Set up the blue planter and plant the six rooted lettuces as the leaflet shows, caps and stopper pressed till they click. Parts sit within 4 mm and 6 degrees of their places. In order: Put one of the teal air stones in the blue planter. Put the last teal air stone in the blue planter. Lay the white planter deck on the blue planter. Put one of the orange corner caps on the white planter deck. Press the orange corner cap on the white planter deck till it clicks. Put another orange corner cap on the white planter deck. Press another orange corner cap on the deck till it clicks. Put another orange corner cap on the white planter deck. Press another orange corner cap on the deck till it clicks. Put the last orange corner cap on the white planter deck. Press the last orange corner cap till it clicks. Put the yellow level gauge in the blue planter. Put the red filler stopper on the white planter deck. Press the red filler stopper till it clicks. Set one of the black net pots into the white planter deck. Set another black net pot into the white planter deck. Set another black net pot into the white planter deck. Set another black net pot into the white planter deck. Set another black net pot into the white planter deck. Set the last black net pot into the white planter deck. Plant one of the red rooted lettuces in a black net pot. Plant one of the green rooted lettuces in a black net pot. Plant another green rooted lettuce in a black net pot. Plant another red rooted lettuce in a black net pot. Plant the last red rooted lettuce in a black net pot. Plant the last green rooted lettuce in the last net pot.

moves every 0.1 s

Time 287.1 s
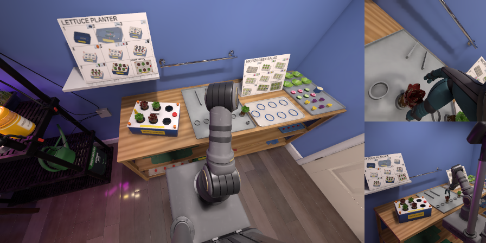C555 R570663389499600500507500600076t513495604i520583606m506583605e535563318 E487555

R500506500t500502500
R500513500500500499500t500506501i500499500m500497500
R500518500t500503500m500498500
R500518500t499502500
R501513500t500506500i500498500m500497500
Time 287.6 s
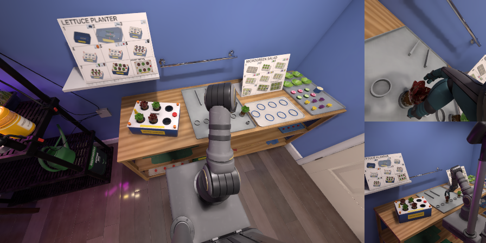C555 R570669389500600500507500600070t513499605i520582606m506582605e536566321 E487555

Rt499500500i500501500m500499500
Rt500498500i500499500
Rt500501500i500499500m500497500
Rt500509500i500492500m500492500
Rt500511500i500490500m500488500
Rt500510500i500490500m500488500
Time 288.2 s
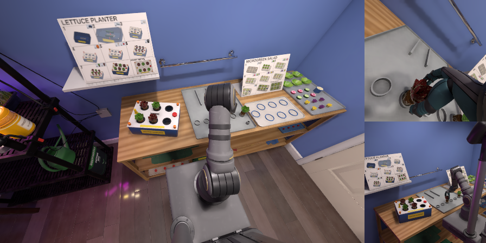C555 R570670389500600500507500600055t513506605i520575606m505573605e536567322 E487555

Rt500505500i500491500m500493500
Rt500499500i500502500m500499500
Rt500504500i500502500m500499500
Rt500510500i500500499m500497499
Rt500512500i500496500m500495499
